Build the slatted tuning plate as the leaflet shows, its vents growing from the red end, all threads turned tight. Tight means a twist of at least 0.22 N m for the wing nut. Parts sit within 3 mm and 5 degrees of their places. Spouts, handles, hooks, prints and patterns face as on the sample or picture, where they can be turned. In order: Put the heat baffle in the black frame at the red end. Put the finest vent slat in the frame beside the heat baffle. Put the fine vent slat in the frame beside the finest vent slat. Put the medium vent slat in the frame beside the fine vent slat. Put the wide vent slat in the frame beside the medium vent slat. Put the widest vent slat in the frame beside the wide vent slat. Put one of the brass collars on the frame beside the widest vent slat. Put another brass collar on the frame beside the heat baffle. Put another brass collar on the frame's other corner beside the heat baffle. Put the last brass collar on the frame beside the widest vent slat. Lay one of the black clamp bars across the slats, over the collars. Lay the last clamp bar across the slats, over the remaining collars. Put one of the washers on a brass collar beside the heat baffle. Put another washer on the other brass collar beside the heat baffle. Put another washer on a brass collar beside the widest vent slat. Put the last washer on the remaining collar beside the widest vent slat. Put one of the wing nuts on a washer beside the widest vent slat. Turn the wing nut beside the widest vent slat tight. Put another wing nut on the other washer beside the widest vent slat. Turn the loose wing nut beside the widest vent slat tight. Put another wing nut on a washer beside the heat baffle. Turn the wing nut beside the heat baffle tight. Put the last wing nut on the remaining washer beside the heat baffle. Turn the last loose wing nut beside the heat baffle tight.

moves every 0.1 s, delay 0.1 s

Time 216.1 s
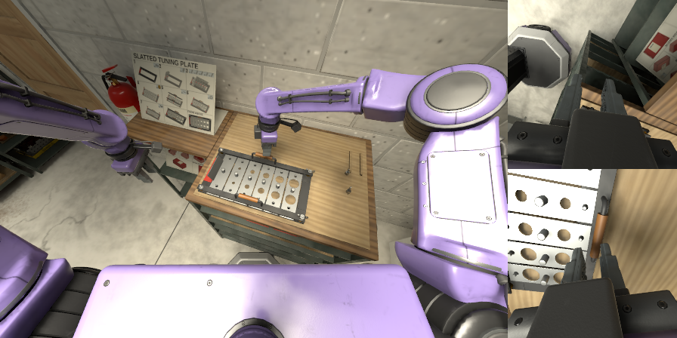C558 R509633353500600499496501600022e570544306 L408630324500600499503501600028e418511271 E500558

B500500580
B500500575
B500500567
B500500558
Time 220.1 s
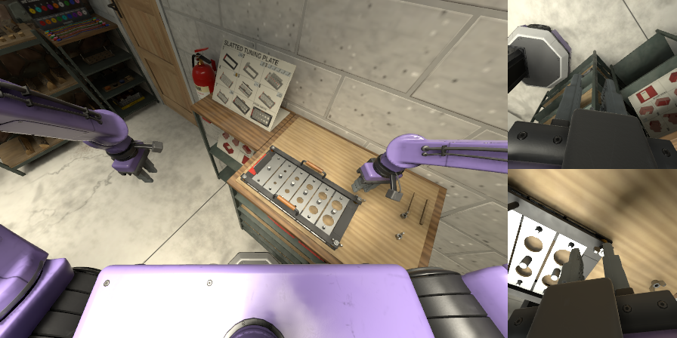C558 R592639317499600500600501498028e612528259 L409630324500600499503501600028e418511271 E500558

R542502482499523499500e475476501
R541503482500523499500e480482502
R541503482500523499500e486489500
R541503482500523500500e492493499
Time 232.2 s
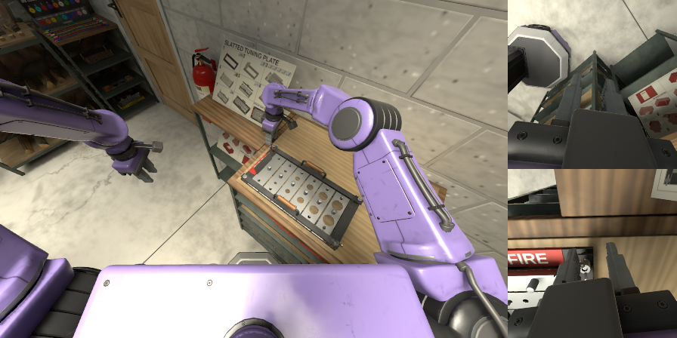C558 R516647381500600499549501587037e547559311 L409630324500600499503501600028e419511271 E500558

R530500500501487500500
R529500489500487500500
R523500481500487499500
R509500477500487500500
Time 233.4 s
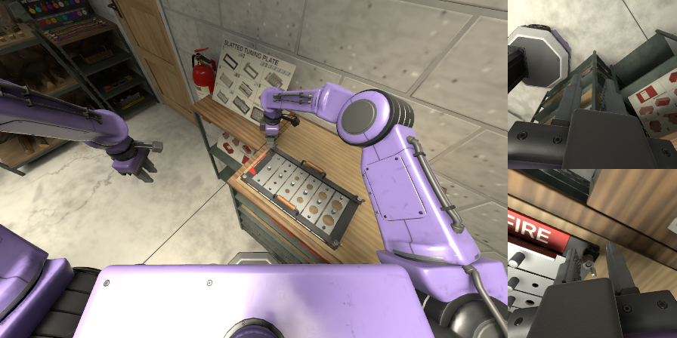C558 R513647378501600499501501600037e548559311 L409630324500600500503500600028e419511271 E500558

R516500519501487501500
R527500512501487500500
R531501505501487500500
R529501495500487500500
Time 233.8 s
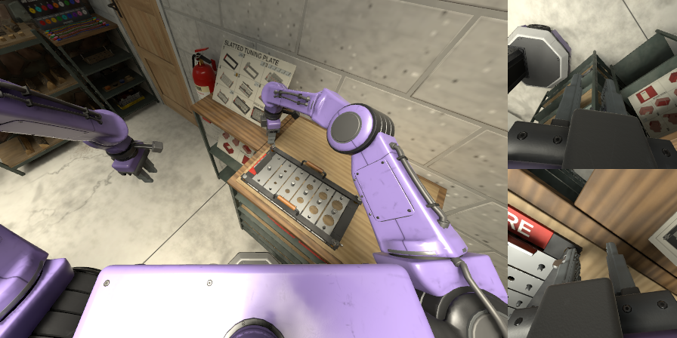C558 R518647383500600500485500599036e551562312 L409630324500600499503501600028e419511271 E500558

R520501485500487500500
R505499478500487500500
R491499475500487499500
R478499477500487499500
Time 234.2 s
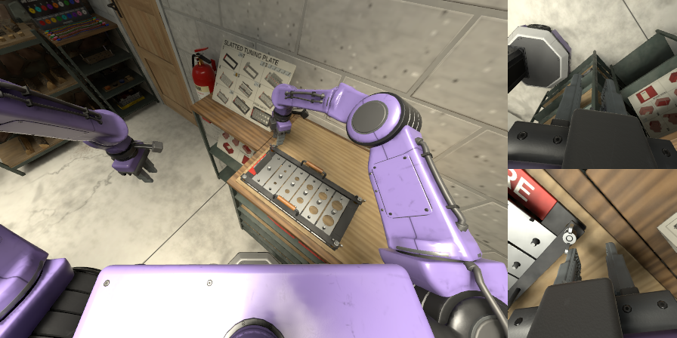C558 R524647380500600500471500596035e556556311 L409630324500600499503501600028e418511271 E500558

R469500482500486500500
R465500491499487500500
R469500501499487500500
R480501513500487500500
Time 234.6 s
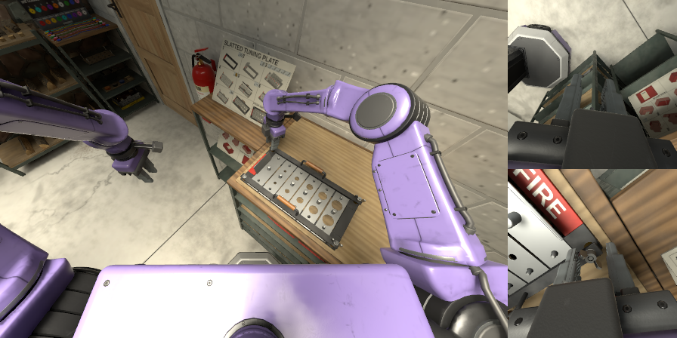C558 R514647374501600500454500589036e552554310 L409630324500600499503501600028e418511271 E500558

R491500521500487501500
R506500525500487501500
R517500524500487500500
R525501517501487500500
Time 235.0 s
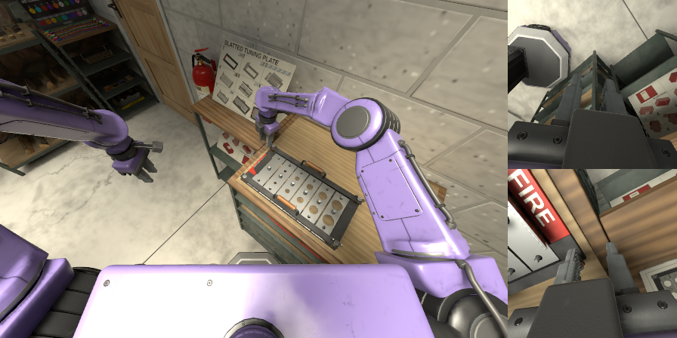C558 R510647379500600500442501581036e549561312 L409630324500600500503500600028e418511271 E500558

R528501509501487500500
R523501495501487500500
R516500484500487500500
R504499474500487499500
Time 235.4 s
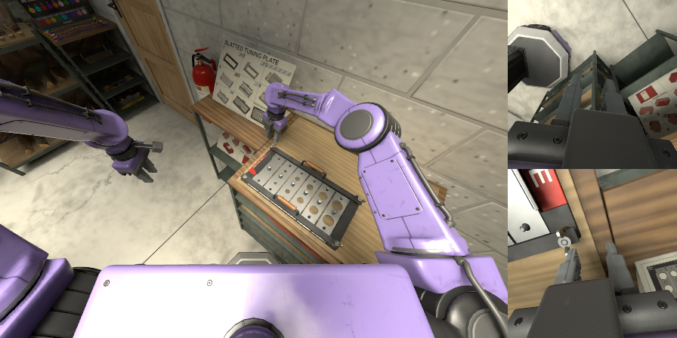C558 R519648382500600500428500570035e555560312 L409630324500600499503501600028e418511271 E500558

R493499469500487500500e516477495
R481499470500487500500
R476500475499488500500
R484500487499491500500
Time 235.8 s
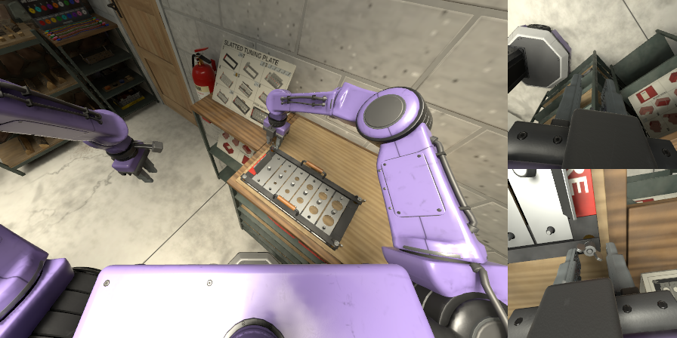C558 R517647372500600501418500557036e558554310 L409630324500600499503501600028e418511271 E500558

R498500498
R512500507
R519500511
R516500509
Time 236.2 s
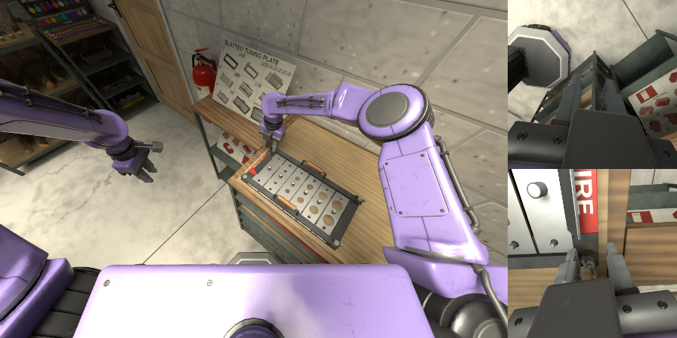C558 R516647372500600500415500553036e560554310 L409630324500600499503501600028e419511271 E500558

hold
hold
R499500500500500500464
hold
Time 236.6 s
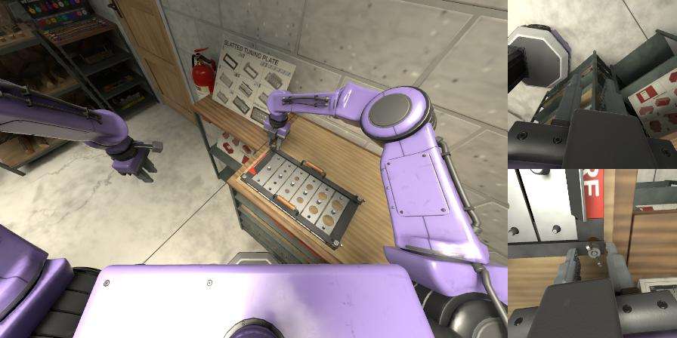C558 R519647373500600500415500553034e561555311 L409630324500600499503501600028e418511271 E500558

hold
hold
hold
hold
R501500499500521499500
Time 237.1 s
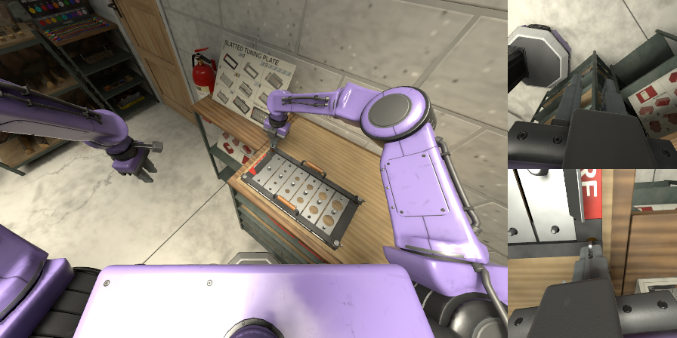C558 R519647374500600500415500553003e561555311 L409630324500600499503501600028e418511271 E500558

R502500499500542499500
R502501499500559499500
R502501499500563499500
R502500499500564499500
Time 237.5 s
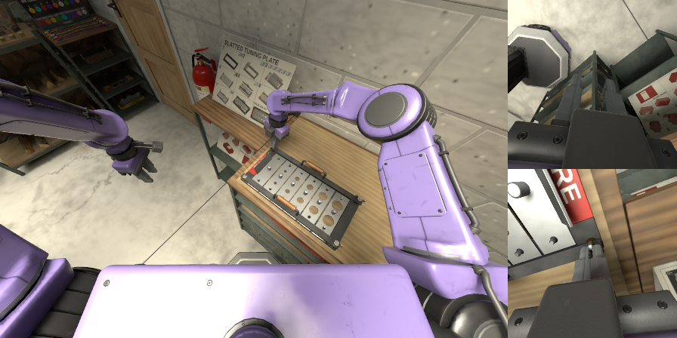C558 R519647374500600500450500586003e557552310 L409630324500600499503501600028e419511271 E500558

R502500499499564499500
R502500499499560499500
R502500499499554499500
R502500499500544499500
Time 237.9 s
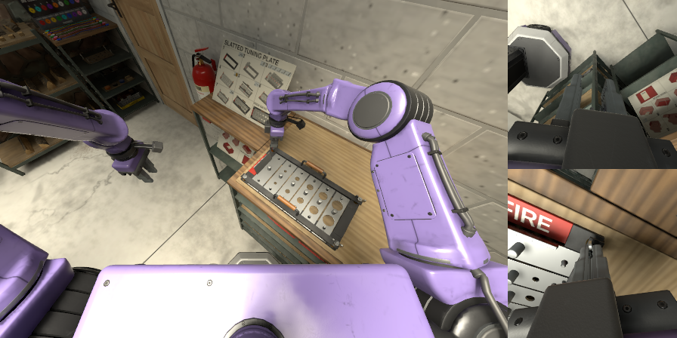C558 R519647373500600499522501597003e551550308 L409630324500600499503501600028e419511271 E500558

R502500499500535499500
R502500499500525499500
R502500499500518499500
hold
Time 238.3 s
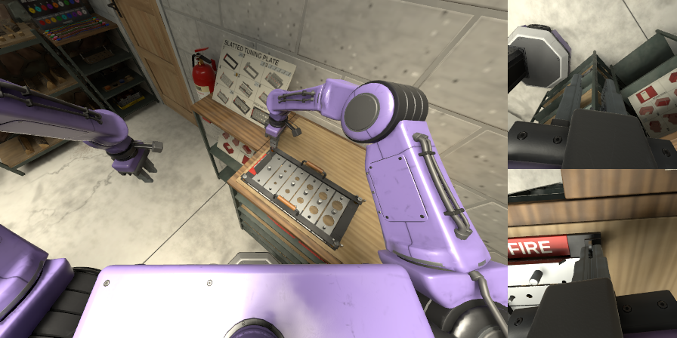C558 R519647374500600500556500583003e549549308 L409630324500600499503501600028e419511271 E500558

hold
hold
R501500500500500500500
hold
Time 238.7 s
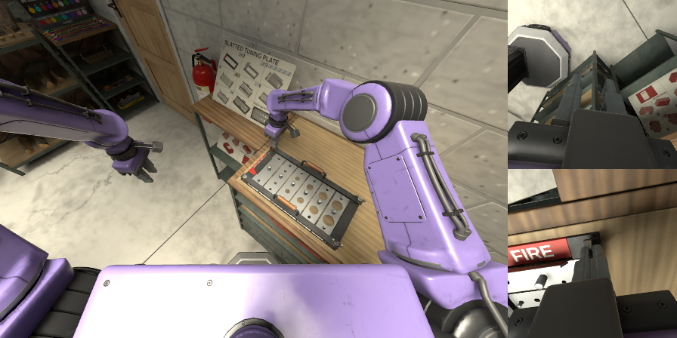C558 R519647374500600500562500578003e548549308 L409630324500600499503501600028e419511271 E500558

hold
hold
R500500500500500500500
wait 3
R501500500500500500519
R501500499500501500500
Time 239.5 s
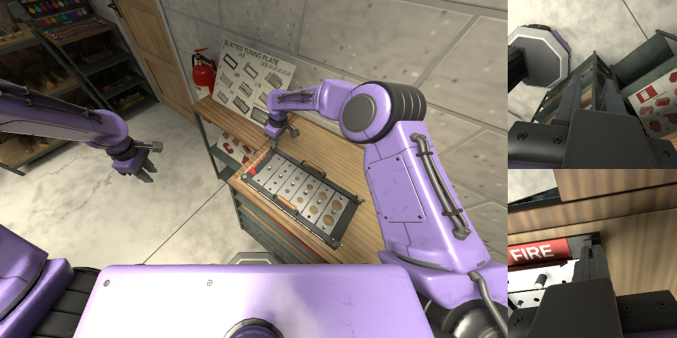C558 R519647374500600500562500579005e548549308 L409630324500600499503501600028e418511271 E500558

R501499499500502500500
R501495498500503500500
R501488499500502500506
R507480494500504500500
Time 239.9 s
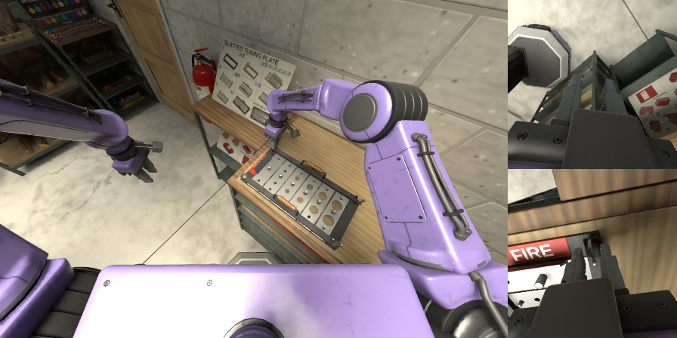C558 R519647373500600500563500578022e548548308 L409630324500600499503501600028e418511271 E500558

R516474486499508500500
R527476475499514500500
R536483467500518500500
R541492461500521500500
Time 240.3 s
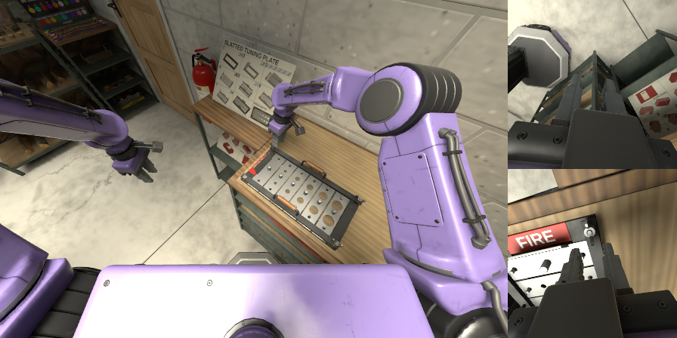C558 R525639368500600500572501570028e553536302 L409630324500600499503501600028e418511271 E500558

R544497460500522500500
R544500460499523500500
R544501460499523500500
R543500460499523500500
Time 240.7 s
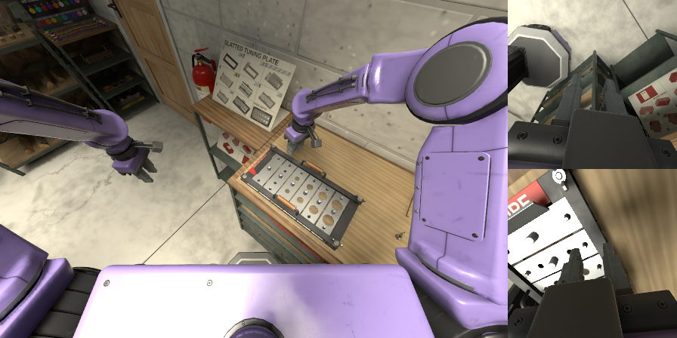C558 R539637356499600500586500551028e557527296 L409630324500600499503501600028e418511271 E500558

R544500460499522499500
R544500460499522499500
R544500460499522500500
R543500460499523500500
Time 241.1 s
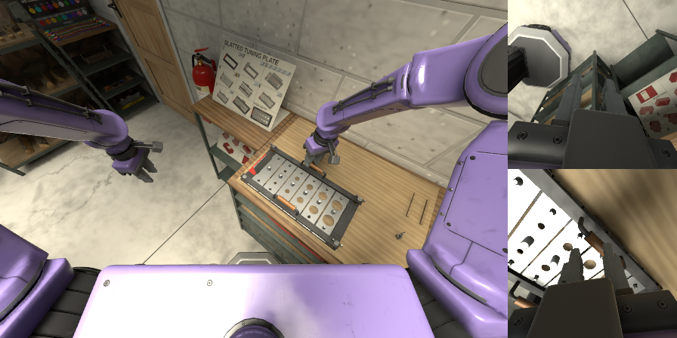C558 R556637340500600500598500522028e564517286 L409630324500600499503501600028e418511271 E500558

R543500460500523500500
R543500460500522499500
R543500461500522500500
R543500461499522500500
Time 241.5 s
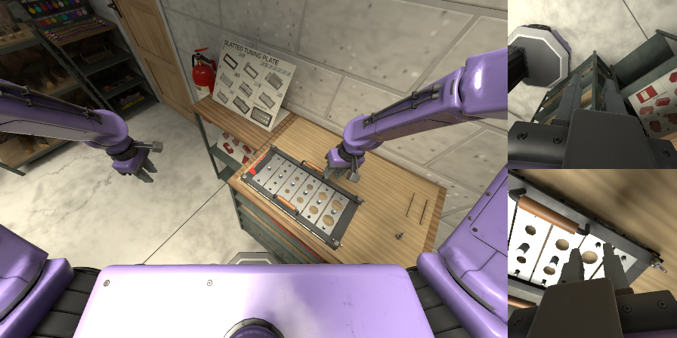C558 R571637326499600500600501495028e569512278 L409630324500600499503501600028e418511271 E500558

R543500461499522500500
R544500460499522499500
R544500460499522499500
R544500460499523499500
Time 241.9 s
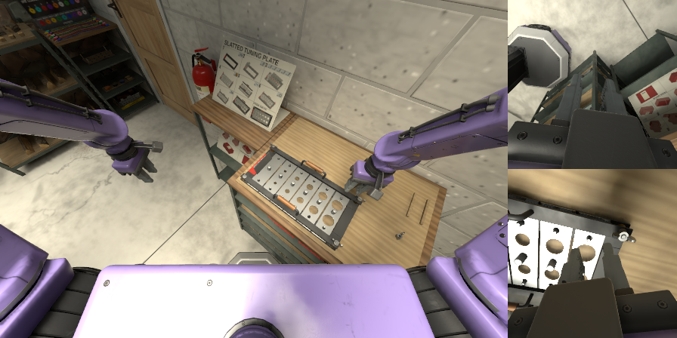C558 R587637312499600500595501468028e575510271 L409630324500600499503501600028e418511271 E500558

R543500461500522499500
R543500461500522499500
R544500461500522500500
R544500461499523500500
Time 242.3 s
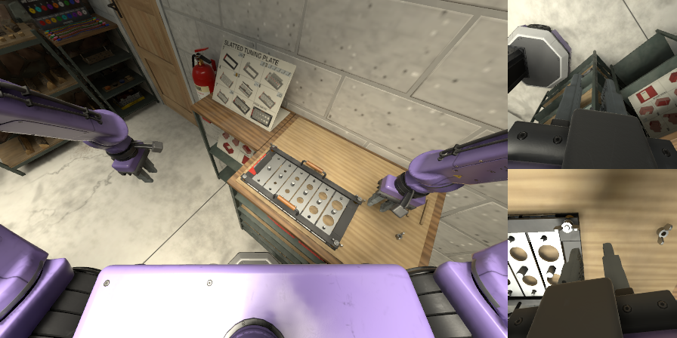C558 R602638298499600500582501443028e581509264 L409630324500600499503501600028e418511271 E500558

R544502461499522499500
R541507464499520499500e515505496
R536514469499517499500e519509502
R526519479499512499500
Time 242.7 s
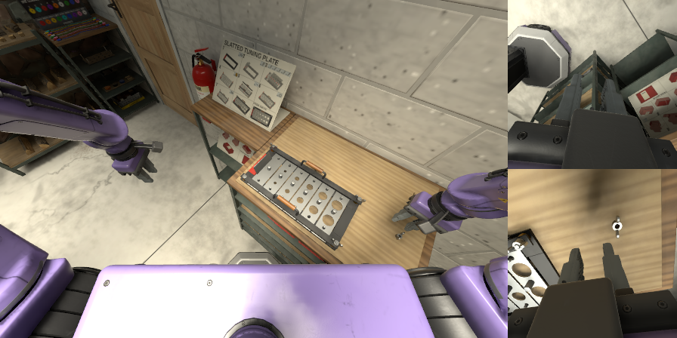C558 R616639285498600500565501424028e588510260 L409630324500600499503501600028e418511271 E500558

R514520489499507499500
R506514496
R502507499
hold
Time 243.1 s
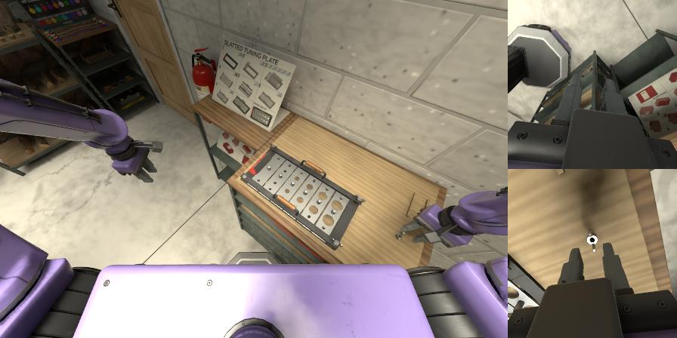C558 R621645280499600500557500418028e592513262 L408630324500600499503501600028e418511271 E500558

R500500500
hold
hold
R500503500
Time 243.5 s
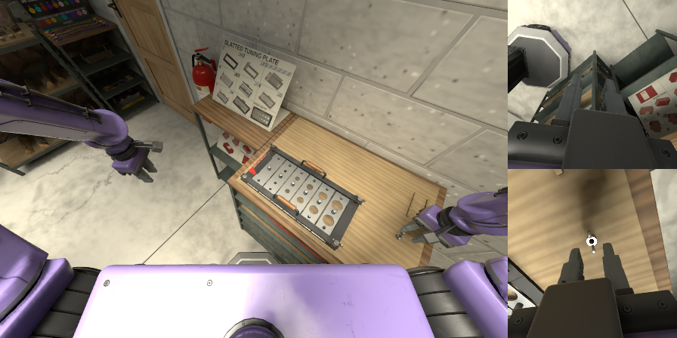C558 R622645280499600500558500418028e593514263 L409630324500600499503501600028e418511271 E500558

R500508500501499500500
R499515501
R499519501501499499500
R500521501500499499500
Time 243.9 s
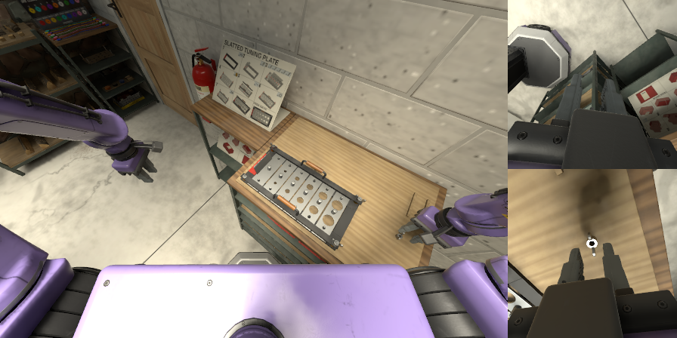C558 R621649281499600500558501419028e597516264 L409630324500600499503501600028e418511271 E500558

R500519501
R500515501
R499511500
R499507499
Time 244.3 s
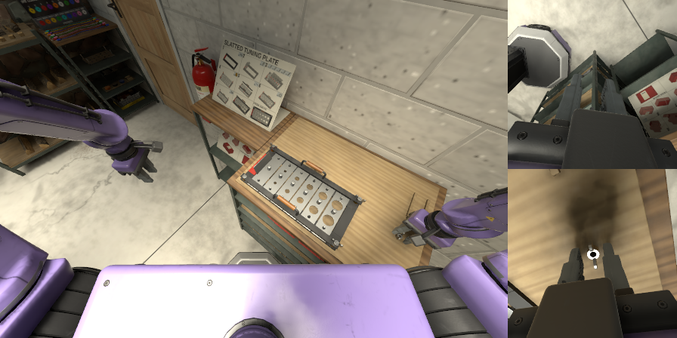C558 R621655281500600500559500419028e600520267 L409630324500600499503501600028e418511271 E500558

hold
R500501500
R500500500500500500480
hold
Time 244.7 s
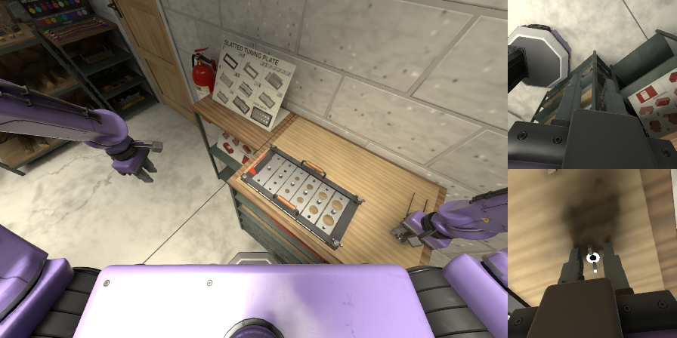C558 R621657281500600500559500419026e601521268 L409630324500600499503501600028e418511271 E500558

hold
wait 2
R499495502500499500500
R496488504500497500500
R487484511500493500500
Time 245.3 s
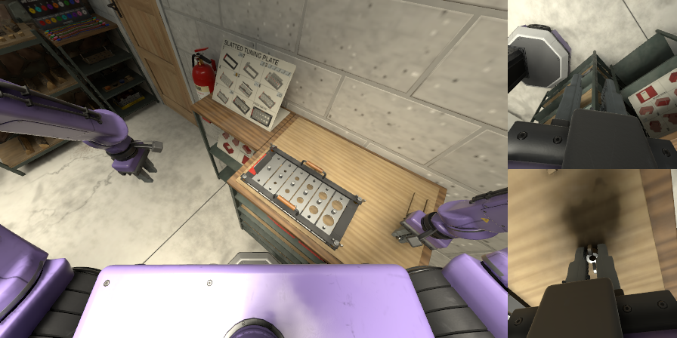C558 R621656281500600500559500420015e599520267 L409630324500600499503501600028e418511271 E500558

R476484518500488500500
R466488526500483500500
R459491531500480500500
R456494533500478500500
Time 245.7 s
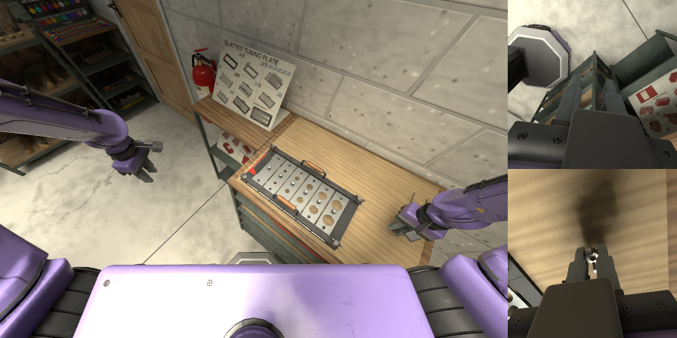C558 R613651288501600500571500430015e591516271 L409630324500600499503501600028e418511271 E500558

R454495533500477501500
R453495531500476501500
R452494531501476501500
R452494530501476501500
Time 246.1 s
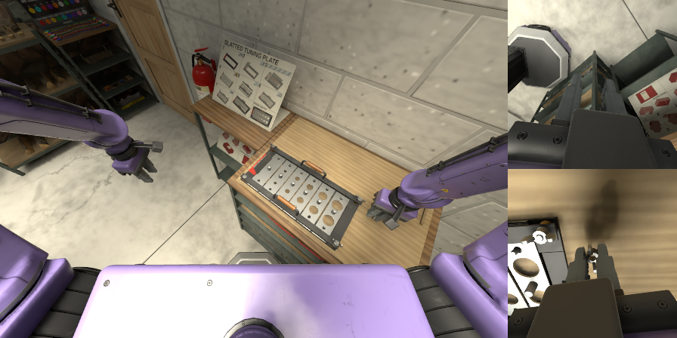C558 R598649298500600500586499449015e583515275 L409630324500600499503501600028e418511271 E500558

R451494529501477501500
R451494528500477501500
R451495527500477500500
R451495527500476500500
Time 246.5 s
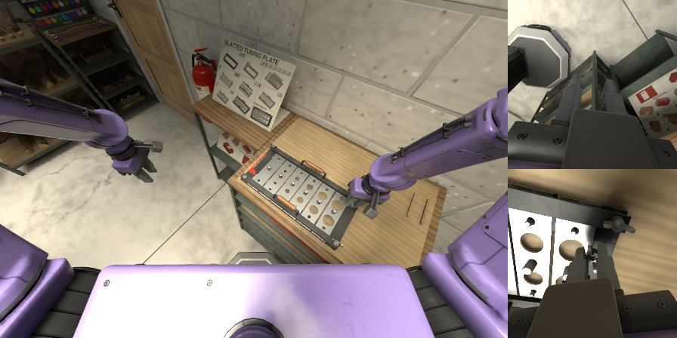C558 R579647309500600500598500479015e569514280 L409630324500600499503501600028e418511271 E500558

R450495525500476501500
R449494525501476501500
R449494523501477501500
R449494522500477501500
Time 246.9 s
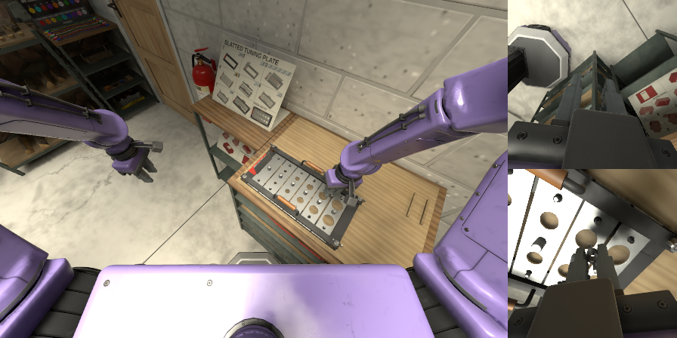C558 R561645318500600500600500508015e560514282 L409630324500600499503501600028e418511271 E500558

R448494521500477501500
R447494520500476501500
R447494519501476501500
R447495517500476501500
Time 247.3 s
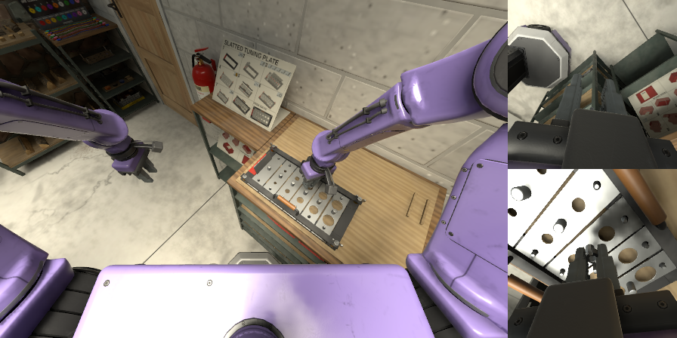C558 R543643325500600500593500537015e553516284 L409630324500600499503501600028e418511271 E500558

R447495516500477500500
R446495515500477500500
R446494514500477500500
R445494513500477501500
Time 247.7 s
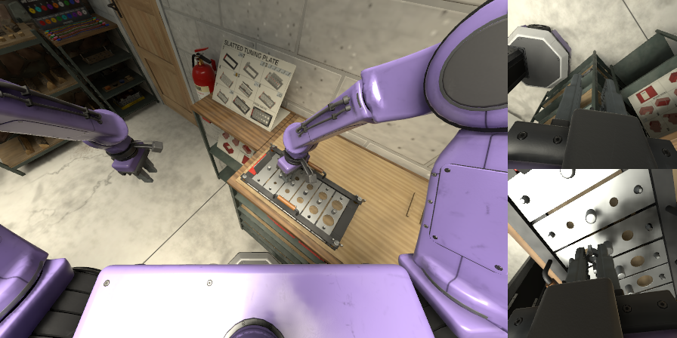C558 R524641331500600500579500562015e545519286 L409630324500600499503501600028e418511271 E500558

R445494512500477501500
R445495511501477501500
R445495509501476501500e485516511
R448496507500478501500e489518514
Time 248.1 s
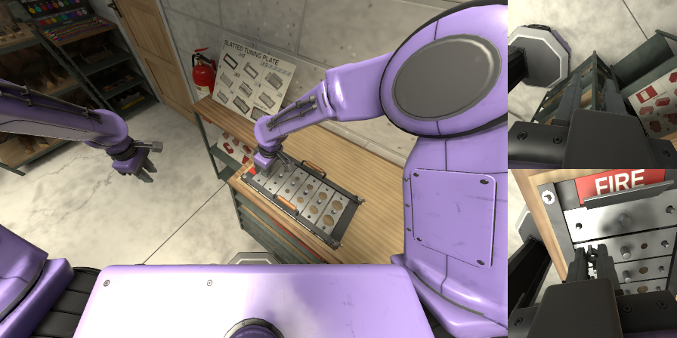C558 R504639335500600500558500581015e539524289 L409630324500600499503501600028e418511271 E500558

R453497506500481500500e495520517
R464501505500486500500e497519516
R476507503501490501500e498517513
R487508502e499512509
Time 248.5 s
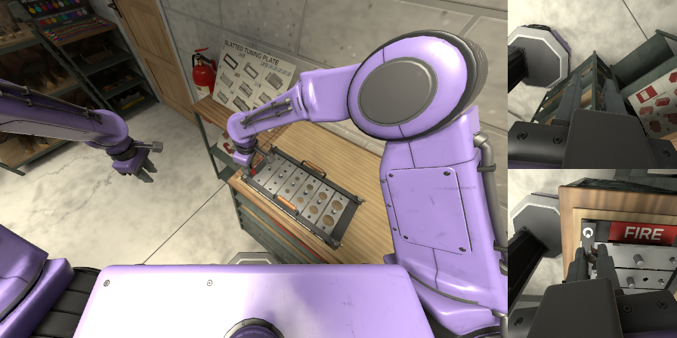C558 R489639337500600500538500592015e537531295 L409630324500600499503501600028e418511271 E500558

hold
R499501500500499500500
hold
hold
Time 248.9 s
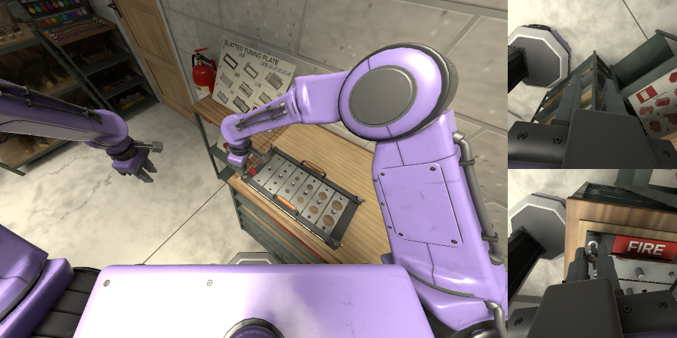C558 R486641337499600500535500594015e537533296 L409630324500600499503501600028e418511271 E500558

R501501500
R504506498
R507511496
R507514496
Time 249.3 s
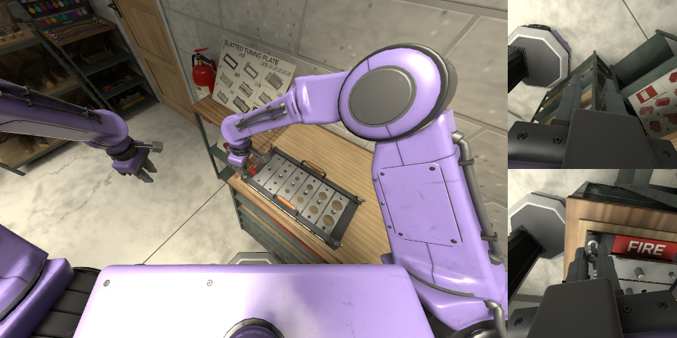C558 R487642337500600500535500594015e537533296 L409630324500600499503501600028e418511271 E500558

R504513498e502506505
R502511500e503508507
R500509501e504508507
R500508500e501507505
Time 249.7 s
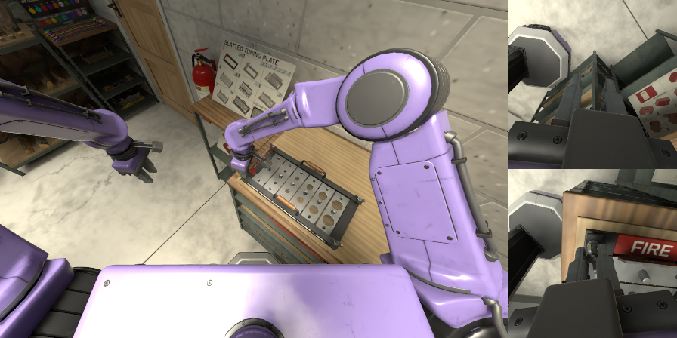C558 R488647336500600500535500594015e538535299 L409630324500600499503501600028e418511271 E500558

R500508500e499506503
R500506499e498504502
Re499502501
hold
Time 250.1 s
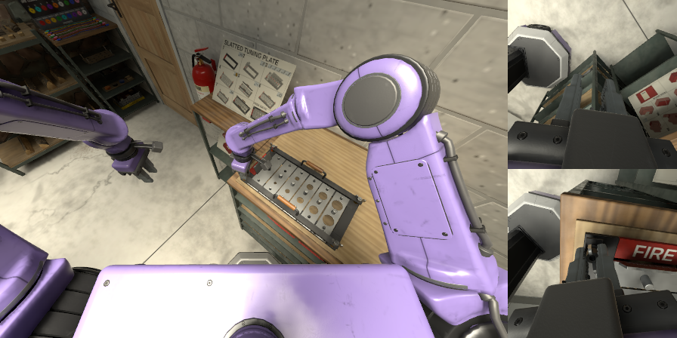C558 R488649336500600500535500594015e538537299 L409630324500600499503501600028e418511271 E500558

hold
R500500499500523499500e498500499
R500500499500545499500e498500499
R500500499500562500500e498500500
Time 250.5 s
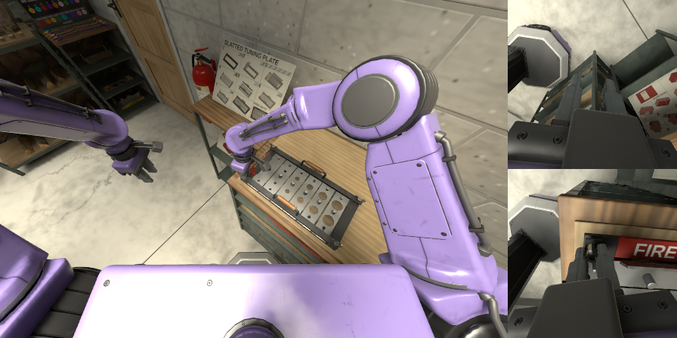C558 R488649336500600500555500583015e537537299 L409630324500600499503501600028e418511271 E500558

R500500499500561500521e500501501
R500500499500543500500
R500500500500522500500
hold
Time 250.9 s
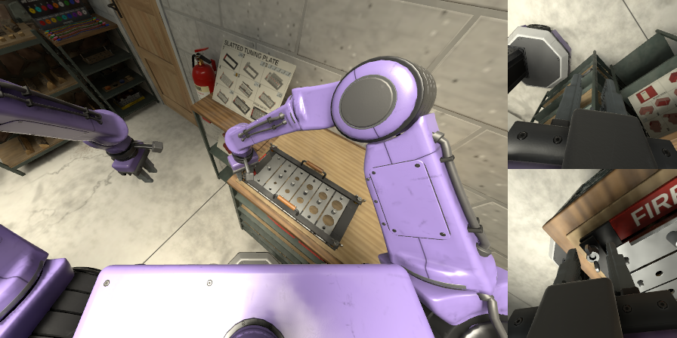C558 R488649336500600500592500540036e537537299 L409630324500600499503501600028e418511271 E500558

hold
R500495500
R500491498500499500500
R501490487500495500500
